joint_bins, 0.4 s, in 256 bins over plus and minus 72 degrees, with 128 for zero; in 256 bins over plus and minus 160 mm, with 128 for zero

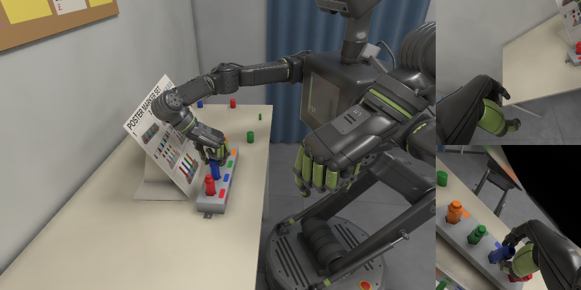R joints 93 -2 -84 47 123 -111 -110, 454 34 107, 0 0 -100, -98 21 0, 23, tips 15 26 124, 24 64 126, 7 64 126, -10 41 66, -21 39 59. L joints 130 88 -80 109 98 -102 18, 340 431 300, 0 0 -100, -100 9 0, 27, tips 15 -17 125, 15 -75 125, 6 -44 74, -10 -41 66, -21 -39 59. Torso joints 280. Base. Camera 544 728 599, -13 -84 -53, -98 20 -8

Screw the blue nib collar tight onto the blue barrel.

128 140 128 143 133 146 154 16 128 132 127 128 125 127 128 126 127 128 128 124 128 128 126 128 128 128 128 128 128 128 72 128 128 128 128 128 128 128 128 128 128 128 128 128 128 128 127 128 128 128
